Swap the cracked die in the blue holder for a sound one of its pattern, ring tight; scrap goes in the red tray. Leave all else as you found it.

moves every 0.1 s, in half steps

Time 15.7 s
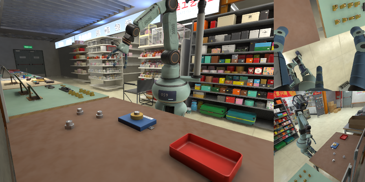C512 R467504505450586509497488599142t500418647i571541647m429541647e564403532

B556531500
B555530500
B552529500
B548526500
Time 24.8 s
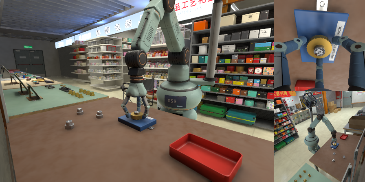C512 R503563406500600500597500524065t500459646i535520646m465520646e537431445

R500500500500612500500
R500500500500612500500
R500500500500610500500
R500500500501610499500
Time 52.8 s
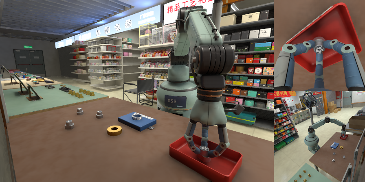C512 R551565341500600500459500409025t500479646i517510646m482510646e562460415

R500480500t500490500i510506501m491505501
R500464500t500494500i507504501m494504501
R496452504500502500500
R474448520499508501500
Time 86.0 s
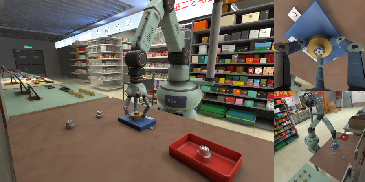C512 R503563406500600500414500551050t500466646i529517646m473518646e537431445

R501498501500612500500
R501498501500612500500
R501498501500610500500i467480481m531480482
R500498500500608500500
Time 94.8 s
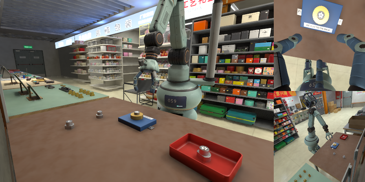C512 R516538423485597481453510587088t500448647i545526646m456526647e559407473

done
